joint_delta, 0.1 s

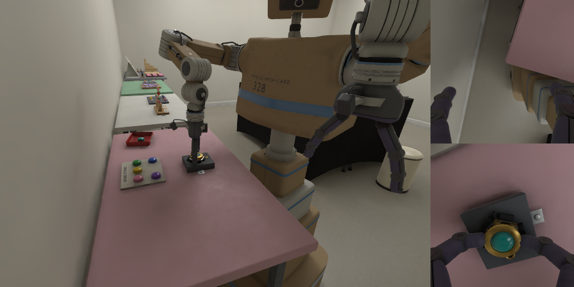R joints 104 10 -111 104 -69 6 -47, 355 -116 30, 0 0 -100, -64 -77 0, 39, tips 0 -28 129, 0 28 130. L joints 149 46 -133 118 -76 33 -119, 338 351 205, 0 0 -100, 0 -100 0, 126, tips 0 75 146, 0 -74 147. Torso joints 423. Base. Camera 740 463 397, -58 -71 -41, -78 63 1

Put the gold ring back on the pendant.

R491503510499489495753486t500510497i500485494 L499500500500501499500500 T501 B500500500
